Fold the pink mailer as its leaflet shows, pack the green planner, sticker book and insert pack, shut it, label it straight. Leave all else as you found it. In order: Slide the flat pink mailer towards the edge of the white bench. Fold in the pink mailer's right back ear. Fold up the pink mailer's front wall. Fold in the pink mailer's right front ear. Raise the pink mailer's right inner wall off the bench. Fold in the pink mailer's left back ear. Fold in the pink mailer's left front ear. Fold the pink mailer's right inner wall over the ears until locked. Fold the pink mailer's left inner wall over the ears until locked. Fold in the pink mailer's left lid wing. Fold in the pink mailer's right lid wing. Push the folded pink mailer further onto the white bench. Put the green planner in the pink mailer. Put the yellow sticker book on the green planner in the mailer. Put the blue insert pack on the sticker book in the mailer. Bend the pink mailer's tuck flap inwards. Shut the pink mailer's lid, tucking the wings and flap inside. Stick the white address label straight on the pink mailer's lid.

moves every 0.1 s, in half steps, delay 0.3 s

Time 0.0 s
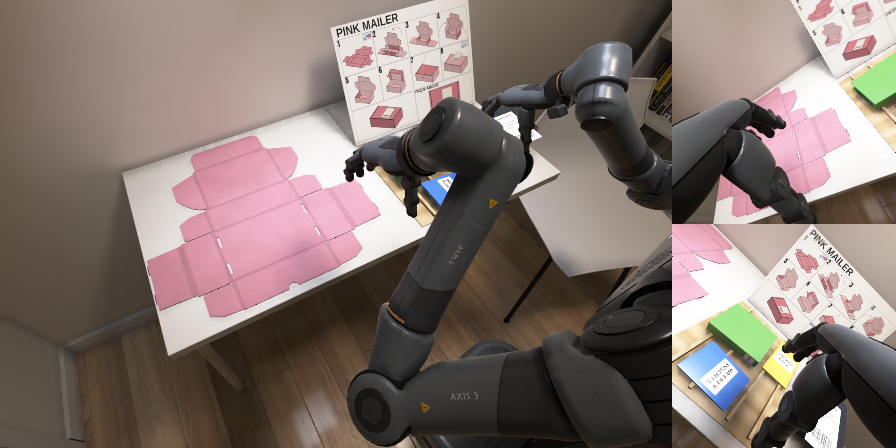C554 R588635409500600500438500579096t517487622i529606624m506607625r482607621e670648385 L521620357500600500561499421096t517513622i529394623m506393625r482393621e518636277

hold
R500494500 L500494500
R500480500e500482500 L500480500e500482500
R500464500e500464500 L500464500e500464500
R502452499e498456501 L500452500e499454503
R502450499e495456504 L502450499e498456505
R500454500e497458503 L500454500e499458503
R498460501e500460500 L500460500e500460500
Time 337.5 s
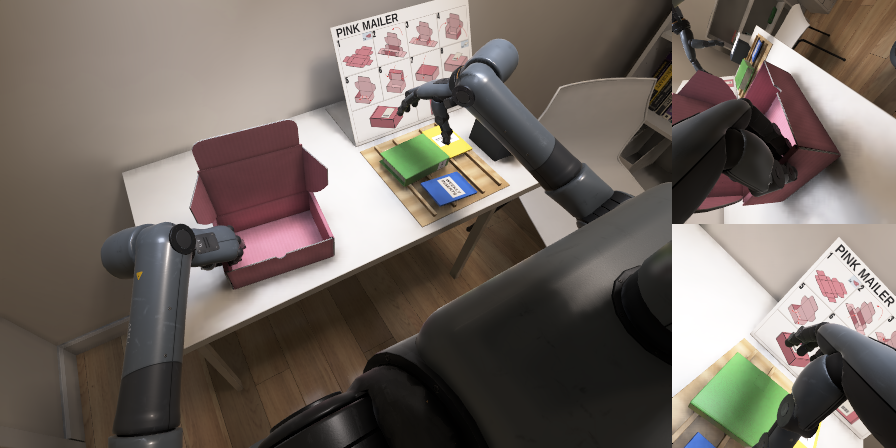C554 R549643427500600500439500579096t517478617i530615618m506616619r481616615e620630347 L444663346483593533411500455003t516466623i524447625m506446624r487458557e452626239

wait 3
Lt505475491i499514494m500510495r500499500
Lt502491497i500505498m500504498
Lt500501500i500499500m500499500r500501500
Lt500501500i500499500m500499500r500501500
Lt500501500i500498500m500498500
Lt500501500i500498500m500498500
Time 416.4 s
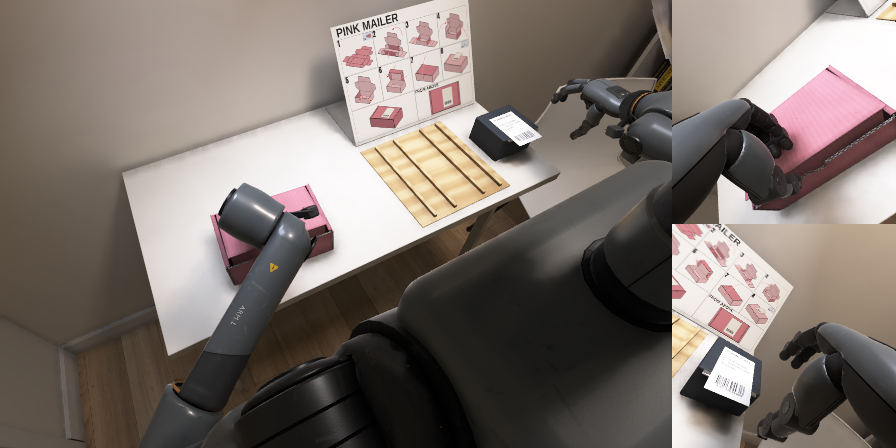C554 R630639429487591539472459587076t516500624i528593624m506593624r487541567e666593303 L464652352502600495540495409030t517477623i526430624m506431624r487460567e448626248

R495502504 Li500499502
R494502507 Lm500499503
R494502507 Li500498501
Lm500498502
hold
hold
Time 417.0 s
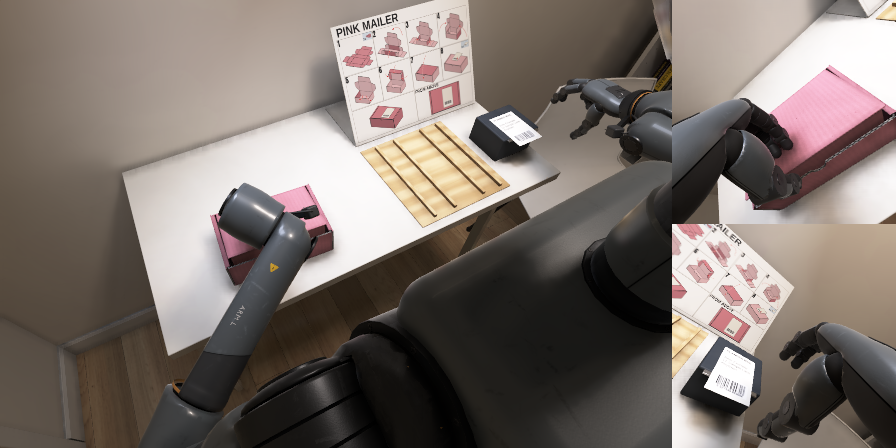C554 R630638429487591539472459587076t516500624i528593624m506593624r487541567e666593303 L464651352502600495540495409030t517477623i526430625m506430625r487460567e448626248

R474494500497496499500t500501499i500495500m500496500 L508542488t500497500i500504500m500503501
R446486497497492497500t500503499i499494500m500495500 L508532488t500495500i499506500m500505500
R420476496494488496500t500504500i499494500m500495500 L507516491
R403470492492484497500t500506500i499494500m500495500 L501500493t500496500i499506500m500505500e491492508
R395466489494482496500t500506500i499494500m500495500 L498484494495504498500t500497500i500505500m500505500
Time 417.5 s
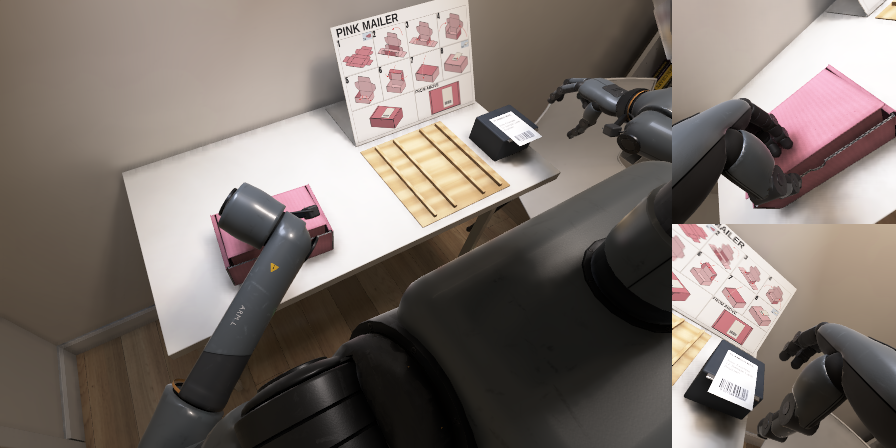C554 R627638429487592538470460587073t516501624i528590624m506591624r487541567e666593304 L465651351503600494540493409029t517476623i526430625m506431625r487460567e448626248

R394468487494484496500i499494500m500495500 L491472495501508502500t500497500i499506500m500505500
R396466486493484499500t500505500i499495500m500495500 L486474493510516502500t500496500i499506500m500505500
R396466486493482499500t500505500i500495500m500495500 L479484492517522504500t500496500i499506500m500505500
R396468486494482496500t500505500i500495500m500495500 L476490489520528506500t500496500i499506499m500505500
R396468486494482496500t500505500i500495500m500495500 L473490488520530506500t500496500i499506499m500505500
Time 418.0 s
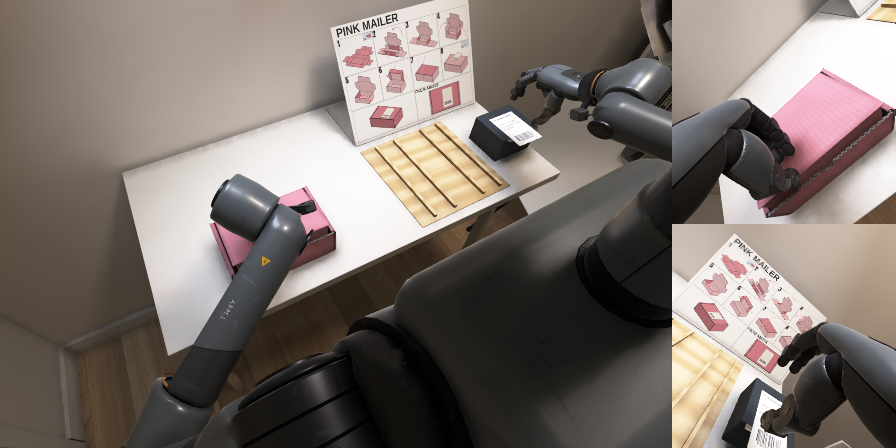C554 R600629425486594530456466583057t517508623i527581624m506583624r487541567e666591313 L464647350503600492535491407014t517470623i525440625m506439625r487460567e446624249

R395470485493482499500t500504500i500495500m500495500e487460575 L473490488520530506500t500496500m500505500
R401478482496480500500t500504500i500496500m500495500e485454570 L474492490520530506500t500496500m500504500
R414494472501476502500t500504500i500496500m500495500 L474492490522530506500t500496500i500501500
R427512462506470504500t500504500i500496500m500495500 L473492488522530506500t500496500
R436524454509466507500t500504500i500496500m500495500 L472492486520530506500t500495500
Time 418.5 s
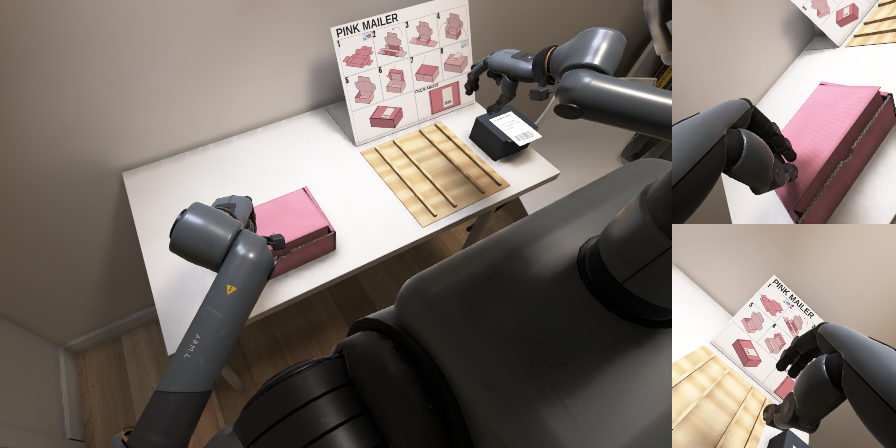C554 R572621421484596522442473577042t517515623i526573624m506576624r487541567e664584331 L457644347498600510509510401000t517464623i524448624m506447625r487460567e445617233

R442530451512464508500t500504500i500496500m500495500 L473492488520530506500t500497499i500501500m500502499
R442532451512464508500t500504500i500496500m500495500 L472494490520530506500t501487496i499507498m500506497r500500498
R440534452511466506500t500504500i500496500m500495500 L472494490520530506500t503477490i499513495m500511494r500500497
R440534452511466506500t500504500i500496500m500495500 L471498489521530504500t502484493i499510496m500507496r500500497e479424487
R439532450512464508500t500504500i500496500m500495500 L471502489520528502500t501493497i500505498m500503499r500500497e496472491
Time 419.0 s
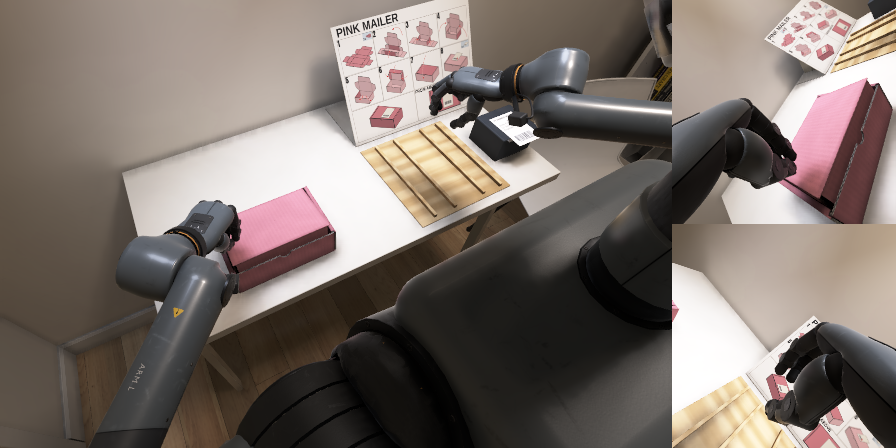C554 R554625410474594523424466555030t517521623i525567624m506568624r487541567e662581339 L450642345498595530480529406000t517460623i524448625m506449624r487460567e443605220

R441532449510464509500t500504500i500496500m500495500 L473510492520528502500t501499500i500502499m500499500r500500497e516538497
R442532451509464507500t500505500i500496500m500495500 L477518493522532499500t501499499r500500497e527578508
R440532452511464506500t500505500i500496500m500495500 L480522494521532498500i500501499
R441534454511464506500t500505500i500495500m500495500 L481524495521532498500t500498499r500499499
R444536457510466509500t500505500i500495500m500495500 L481524495521532498500
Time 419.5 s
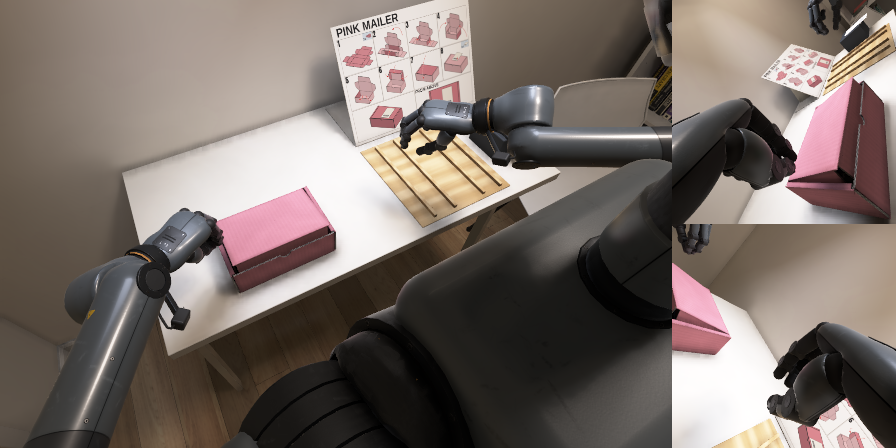C554 R537634396461589522413456523017t517527623i525561624m506560625r487541567e658587345 L442642343506588547455545423000t516459623i524448625m506450624r487460562e442596216

R449538459512468512500t500505500i500495500m500495500 L478522494521532498500i500502500
R460540467513470516500t500505500i500495500m500496500 L478524494521532498500r500500501
R469544474513472520500t500505500 L478524494522532499500m500501500
R473548479512474523500t500505500 L478524494520530500500
R474548481512474523500t500505500 L476524495519530498500
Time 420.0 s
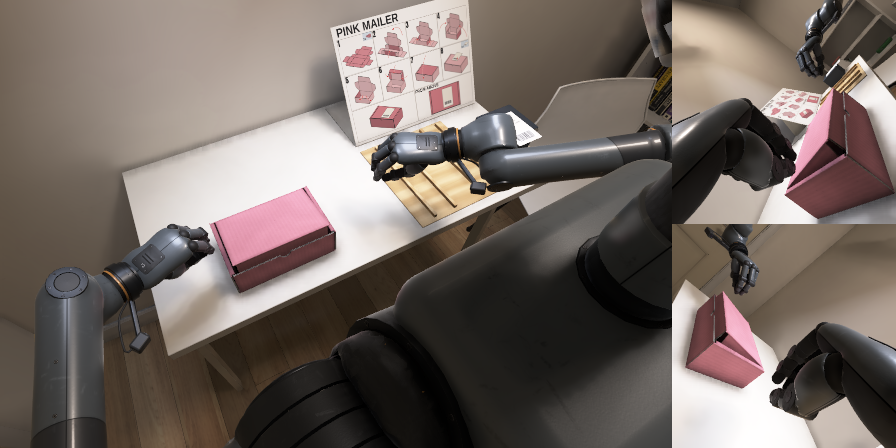C554 R522643384447583518415448490003t517534624i524554625m506553625r487541567e651592355 L437648342524576560437559449000t516459623i524448625m506450624r487459560e448615224

R476548480514472522500 L476526495519530498500
R475548478514474522500t501508497i500495498m500496498r500500499 L481528497517528499500t501497500i500503499
R473546479511478519500t502518492i499490496m500491495r500500497 L494532501513522499500
R472546482508482514500t503521491i499488495m500490494 L504538505508514499500
R471542484505490507500t502512495i499492497m500495497r500500497 L514544507
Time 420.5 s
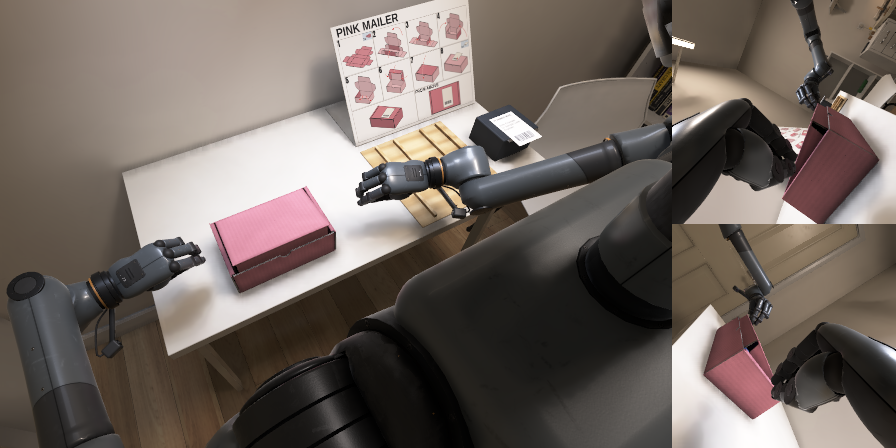C554 R514655378427568512433435463000t517540624i524552625m506551625r487541567e641596364 L431654340543563565428567481000t516460623i524448625m506450624r487459561e446622240

R471540484t501503499i500497499m500499500r500500497 L518546507e507508512
R475532487t501500500i500498500m500501501r500500497 L518540505
R481524491500500500500t500500499r500500497 L513528505t500498499i500502499
R489514496t500501499i500498499m500501500r500501498 L508516503
hold
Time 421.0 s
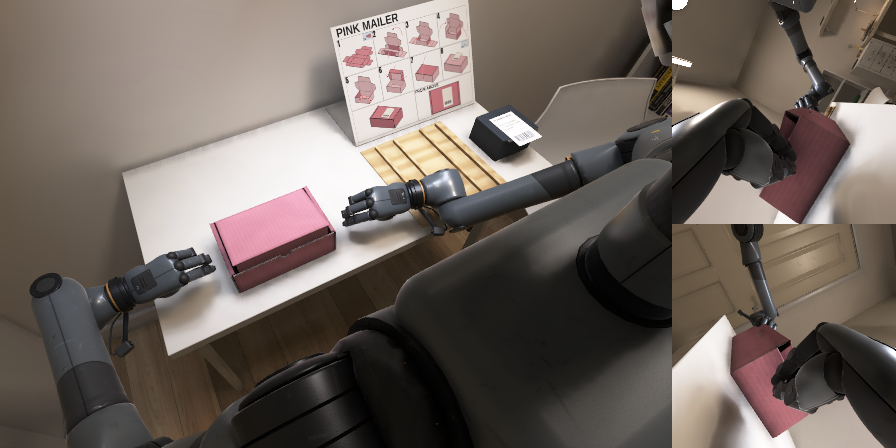C554 R507667373421560507444432453000t517541623i524552625m506549624r487541562e631607367 L434665342549559564428569491000t517459624i524448625m506450624r487459561e446625251

Rr500500501
Rm500499500r500500501
Rm500499500
Lt501497499
R502500499
R505498496 Li500503499
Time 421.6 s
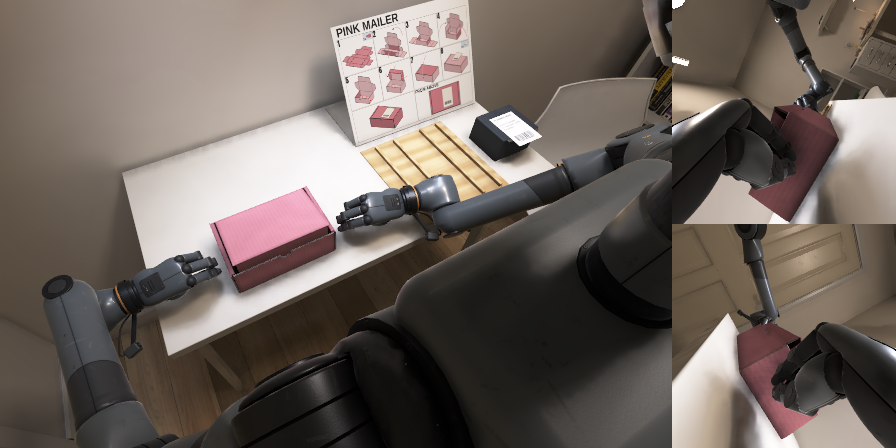C554 R505669372421560507444432453000t517540623i524552625m506549624r487541561e628610366 L436668342549560564428569491000t517460623i524448625m506450624r487459561e447626252

Rt501503500i500498499
hold
Lt500498499i500502499
hold
Rt500503499 L501500497
L502500490500496500500
R500500500500498500500 L503500481500494500500
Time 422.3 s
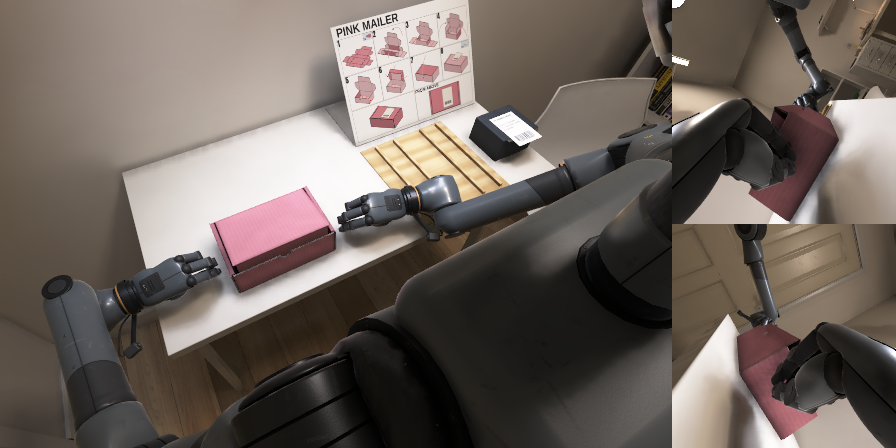C554 R505669372421560507444432453000t517540623i524552624m506549624r487541561e628610366 L435668342549560564428569491000t517460623i524448625m506450624r487459561e447626252

R499500498501494502500 L503500472500492500500
R498498496501490502500 L504500470500490500500t501497500
R496498495500490500500 L507500475500492500500
R493500494500492500500 L509500485500496500500
R491500493 L512500497
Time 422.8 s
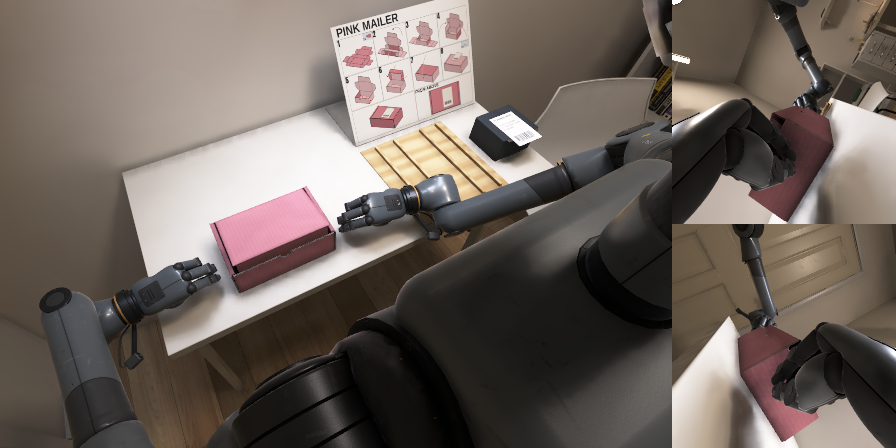C554 R505669372420560505446432451000t517541623i524552625m506549624r487541561e628609367 L436668338545560566428568487000t517460623i524448624m506450624r487459561e449627246

R489500496498498501500 L511502506
R491500495 L509502507
R494500496500500500500 L506500504
L504500500
hold
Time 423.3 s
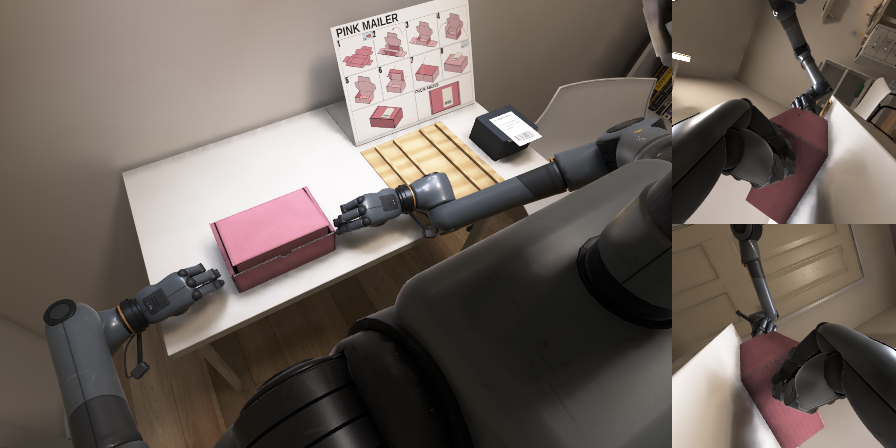C554 R503669370420560500449431448000t517541623i524552625m506549624r487541561e625609369 L438668336543560567428568485000t517459623i524448625m506450624r487459561e451627240

hold
hold
R497498499 L503498503
R497498497 L506498504t500498499
R497498497
hold
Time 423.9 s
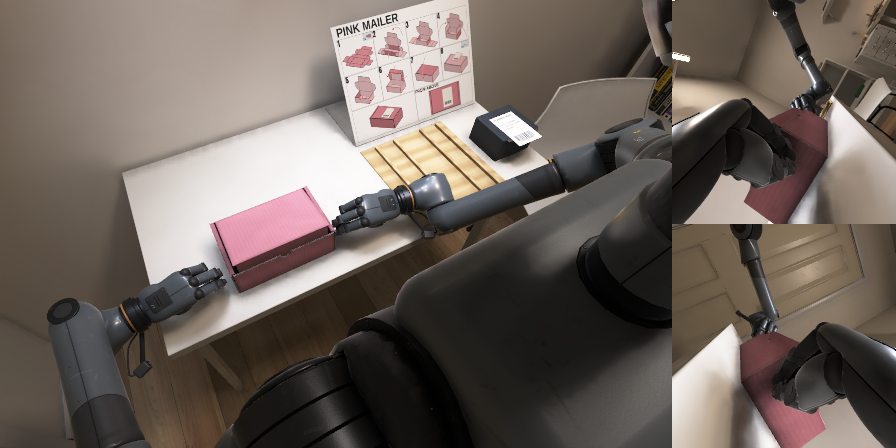C554 R502669370420560501449431448000t517541623i524552625m506549624r487541561e624609369 L439668336543560567429568485000t517459623i524448625m506450624r487459561e452628240

Lt501497499i500503499
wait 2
R497500499 L503500501
R495500498501500497500 L505500502
R497500497 L505500502t500498499
Li500502500
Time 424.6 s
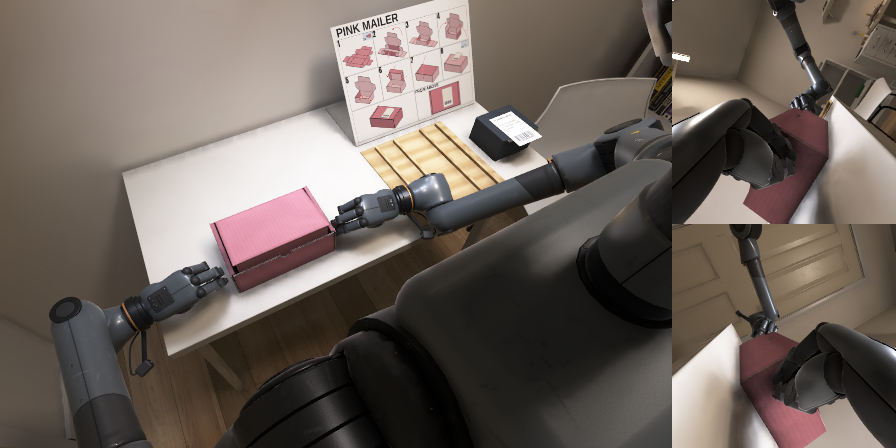C554 R502669369420560501449431448000t517541623i524552625m506549624r487541561e624609369 L440668337543560567429568485000t517459623i524448624m506450624r487459561e452628240

hold
hold
R495500498501498502500 L503500501t501497500i500503499
R491500495499498503500 L506500504
hold
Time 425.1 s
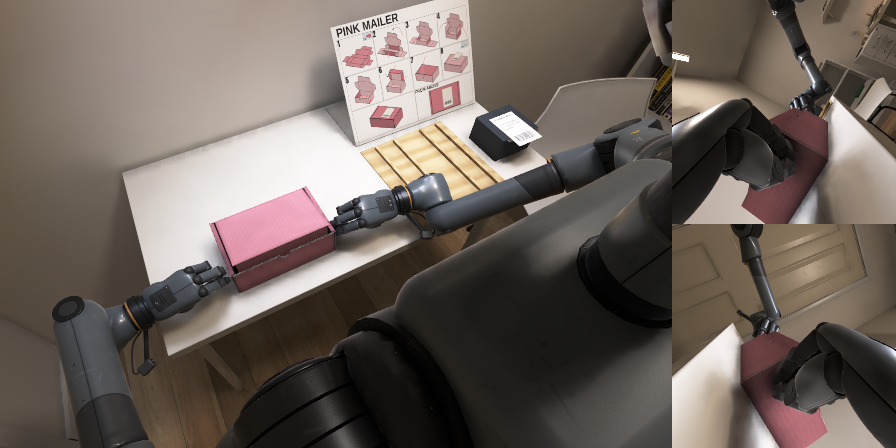C554 R501669369420561501448432448000t517541623i524552624m506549624r487541561e624609369 L441668337543560567429568485000t517460623i524448625m506450624r487459561e452628240

hold
hold
Rt500502499 Lt500497498i500501499
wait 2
R494500496 L505500502
R491500495 L508500503
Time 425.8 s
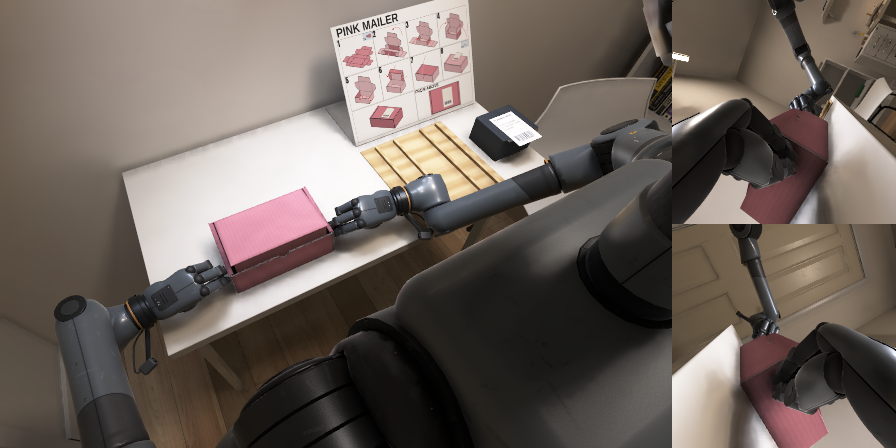C554 R500669369420560500449431448000t517540623i524551624m506549624r487541561e623610369 L441668338543560567429568485000t517460623i524449625m506451624r487459561e453628240

Ri500499500 Li500501500
L505502502500500500500
Lm500498501
hold
Ri500501500
hold
L504502505
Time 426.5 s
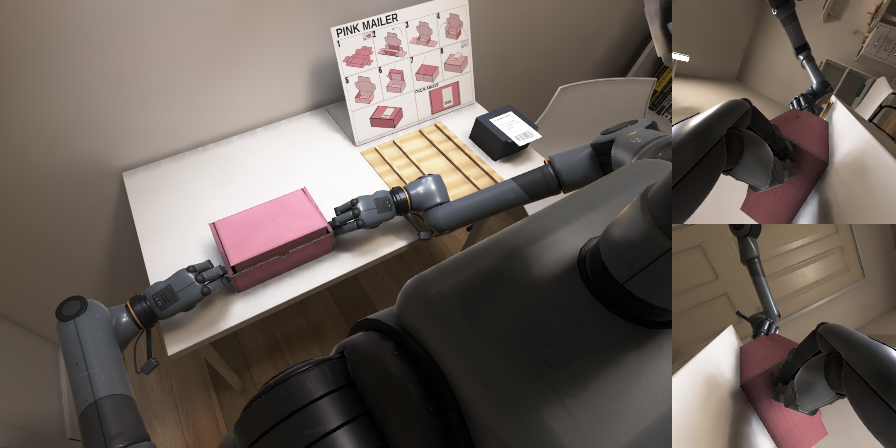C554 R500669368420560500449431448000t516539623i524550624m506547623r487541561e623610369 L442668338543560568429568485000t516461623i524450624m506453623r487459561e453628240

R491496500495500498500 L505496507495500498500i500499500e492494501
R489488500489500494500 L504490509489500494500
R489480505485500491500 L501482513485500491500t500496499
R487474506483498490500t500503499m500503501 L500476515482502488500
R486472508477498488500 L498474516477502488500m500497501
R485470511475498487500 L497472519475500487500t500496499
R483470512477500486500 L496472521475500487500
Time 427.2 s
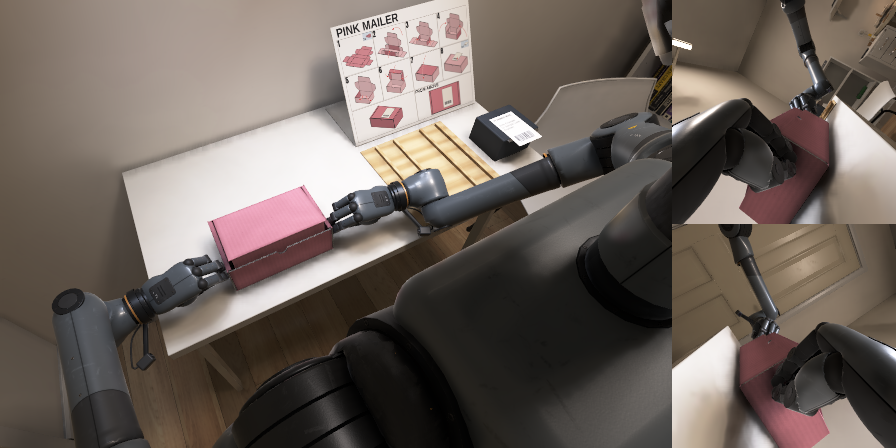C554 R499666370423563495445430454000t516539623i524549623m506546623r487541561e622608371 L441665339546563562432570479000t516461623i524451623m506454623r487459561e451627240

R484472513477498486500 L496474521477500486500
R482474514475498487500 L494474522477500486500
R480476515475498487500 L495476524475502487500i500498501
R482478514477500488500 L495478524477502488500t501497499
R482480514480500489500 L497482523479500487500m500496502
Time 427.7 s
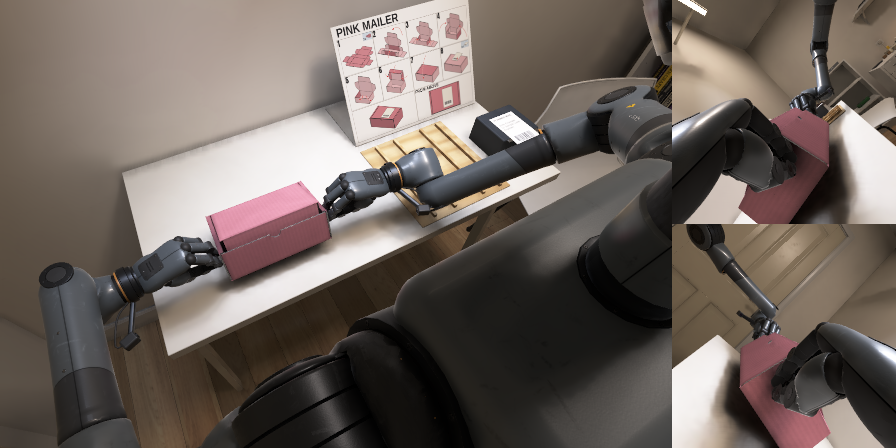C554 R497659374431570480437429470000t516538623i524549623m506546622r487541561e618600377 L439658343554569548441571463000t516462623i524451623m506454622r487459561e446623244

R482482514478498490500 L497484523479500487500e482484528
R482484514478498490500i500502501 L497484523480500489500
R480484515479498487500t501503499 L495486524478500490500
R480486515479498487500 L495488524480502489500
R481488512480498489500m500504502 L495490524480502489500i500497501
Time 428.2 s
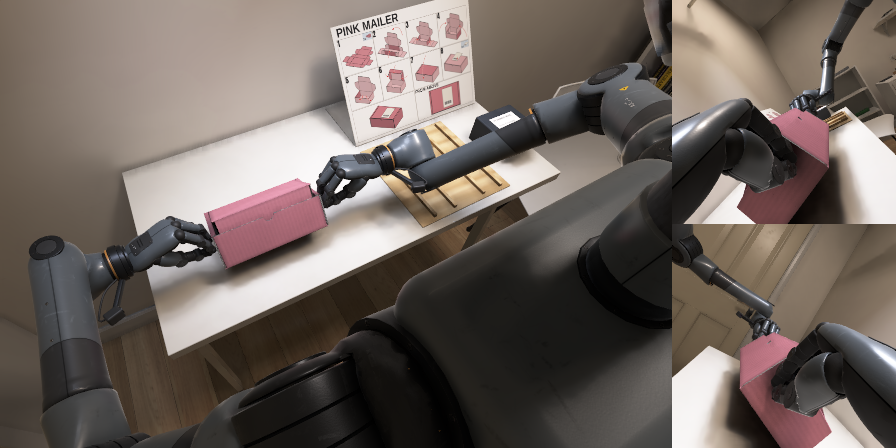C554 R494654379438571466429431485000t516538623i524549623m506546622r487541561e612593382 L436653348562571533449569449000t516462623i524451624m506454622r487459561e441619252

R482490510483498490500 L497492523483500490500t500497499
R482492510485498491500 L498492520486500493500
R483494507488500492500t500503499 L499494518486502493500
R485496506489500494500 L500496515489502494500
R488498503491498495500 L502498514491500495500
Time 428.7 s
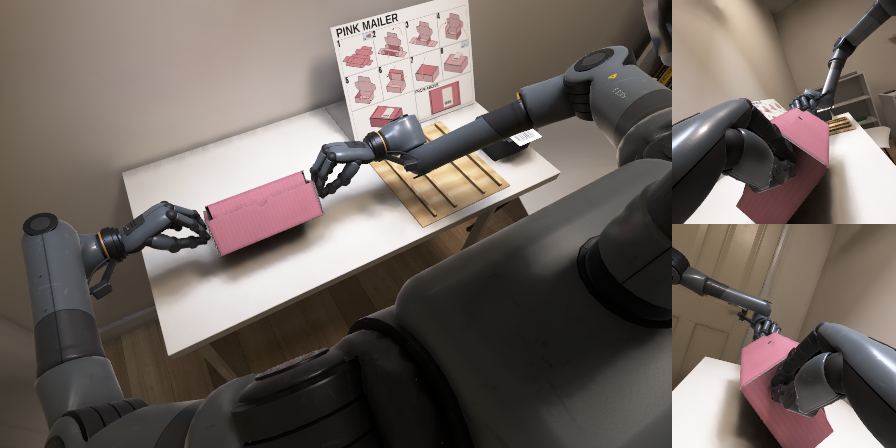C554 R492651383446570453423437496000t517538623i524549624m506546622r487541561e606588385 L434650353569570521455563437000t516462623i524451623m506454622r487459561e437615260

R490500498
hold
hold
R495504489505498502500 L510504498503502503500
R498506481511498506500e506500499 L514508492509502507500
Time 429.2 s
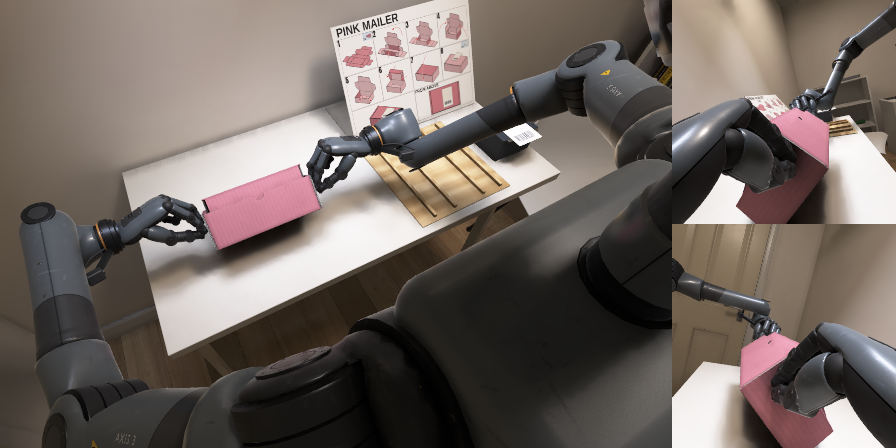C554 R491650386448568448420440501000t517538623i524549624m506546622r487541561e602587386 L432649355571568516457560433000t516462623i524451623m506454622r487459561e436614265

R504510474517500510500 L519512483517500510500
R506512469521500513500 L521514478523500512500
R508514468525500513500i500503501 L522516475525502513500
R510516467528498514500 L524518474528502514500e514512457
R512518467529498516500 L524522474530502513500
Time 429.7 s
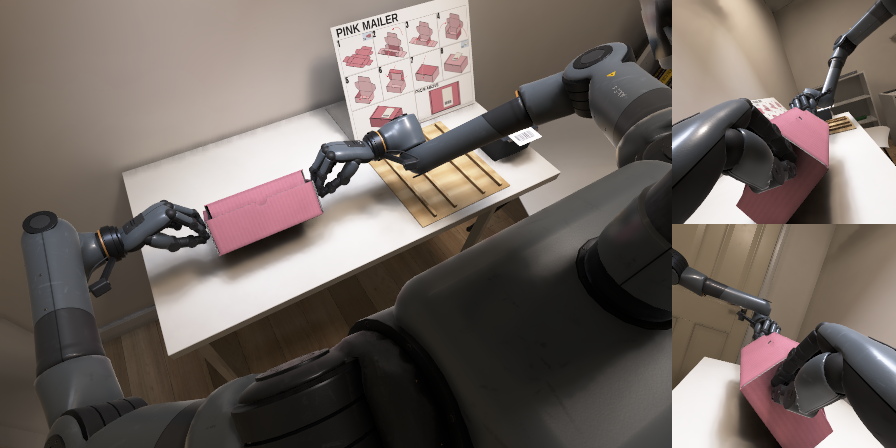C554 R492651383444570455424436495000t517538623i524549623m506546622r487541561e605587385 L434651352567571522454564438000t516462623i524451623m506454622r487459561e437616260

R509520466530500518500 L522522475531500515500
R510522467530500518500 L522524475529500516500
R509524470529500516500 L523526477529502516500
R508526473529498516500 L520528480529502516500
R506526473530498518500 L518528481529502516500i500497501
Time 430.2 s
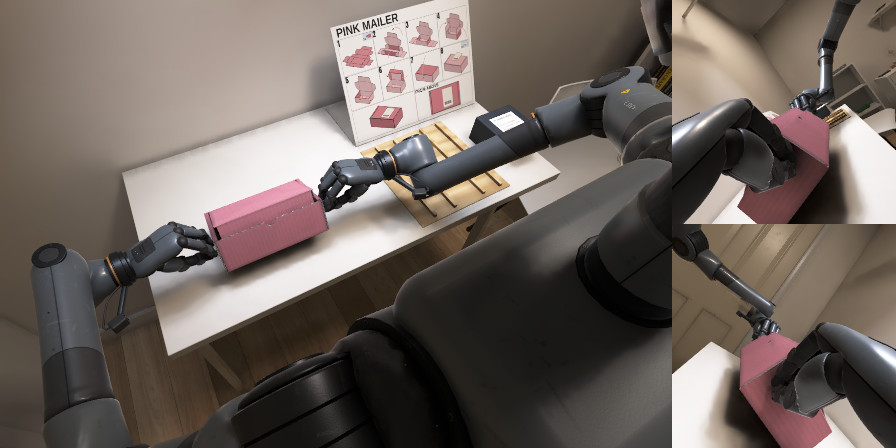C554 R496657376435571474433430477000t517538623i524549623m506546622r487541561e614594381 L438656345557571541444570456000t516462623i524451623m506454622r487459561e441620249

R505526476527500517500 L517528484528500514500
R504524479526500515500t500503499 L515526485525500513500
R503522481523500512500 L514524487523502512500
R500518485517500510500 L512520493519502509500
R500514489514500507500 L509516496514500507500
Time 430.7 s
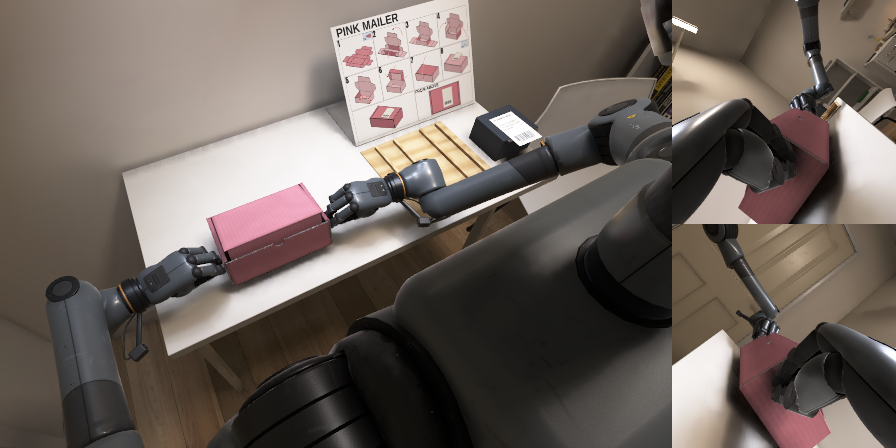C554 R498664371425566491443429459000t517538623i524549623m506546622r487541561e620604374 L441663340548566558434571474000t516462623i524451623m506454622r487459561e448625241

R499510492511498506500 L508512499509500507500
R497506493507498506500 L509508500506502504500
R495504493504500505500 L507504501505502502500e500498500
R495504493503500501500 L507504501
hold
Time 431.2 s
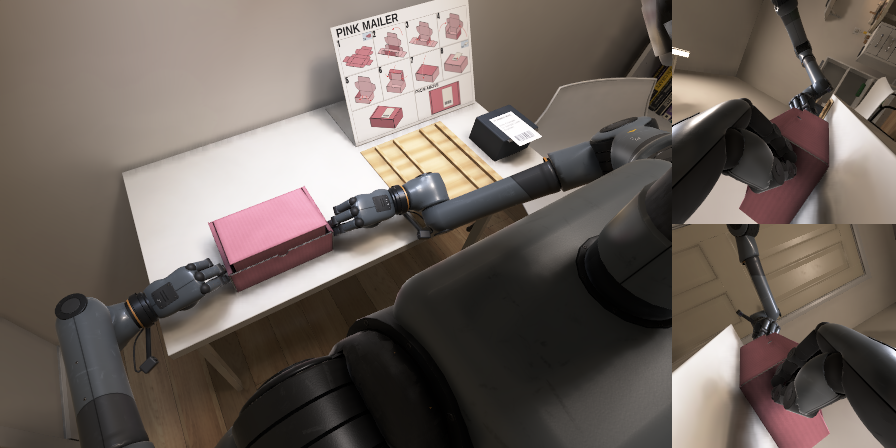C554 R500668369420561500448431449000t516538623i524549624m506546623r487541561e622609370 L442668338543561567429568483000t516462623i524451624m506454622r487459561e452628239

L507504501
hold
R496502495
R501502497 L502504499
R510502502m500503501 L494504496
R519498509 L485500491498500501500m500498501
R531492517 L480492489496498502500
